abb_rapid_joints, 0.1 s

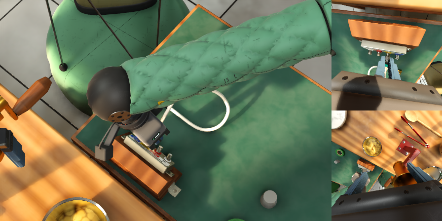R joints 101 34 -69 95 102 -115 66, 759 -119 1107, 0 0 -100, 0 -100 0, 110. L joints 104 38 -103 120 96 -94 29, 632 114 819, -2 23 -97, -79 -60 -13, 11. Torso joints 452. Camera 1021 157 1812, -40 -1 -92, 8 100 -5
T_ROB_R: MoveAbsJ [100.5,33.6,-68.9,95.0,101.7,-115.5,65.7], vmax, fine, tool0;
T_ROB_R: g_MoveTo 110.0;
T_ROB_L: MoveAbsJ [104.3,37.9,-103.2,120.4,95.9,-93.9,28.9], vmax, fine, tool0;
T_ROB_L: g_MoveTo 10.5;
Set_torso [451.9];

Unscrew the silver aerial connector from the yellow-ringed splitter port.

T_ROB_R: MoveAbsJ [100.6,33.5,-68.9,95.0,101.8,-115.6,65.8], vmax, fine, tool0;
T_ROB_L: MoveAbsJ [99.6,43.5,-98.9,115.1,112.1,-86.8,34.6], vmax, fine, tool0;
T_ROB_L: g_MoveTo 0.5;
Set_torso [450.8];
